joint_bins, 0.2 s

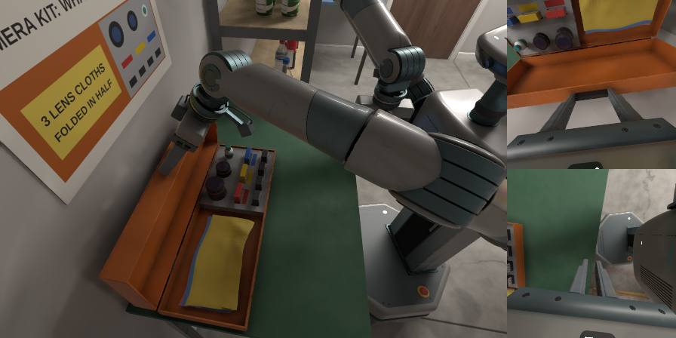R joints 140 22 -95 132 -44 72 26, 301 -43 947, 0 0 -100, -96 26 0, 19. L joints 129 9 -118 61 -65 63 31, 821 34 1067, 56 -15 -82, 26 97 0, 80. Torso joints 462. Base. Camera 668 466 1503, -5 -65 -76, -100 10 -2

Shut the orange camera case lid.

128 128 128 128 128 128 128 37 134 135 126 146 124 121 137 147 128 128 128 128
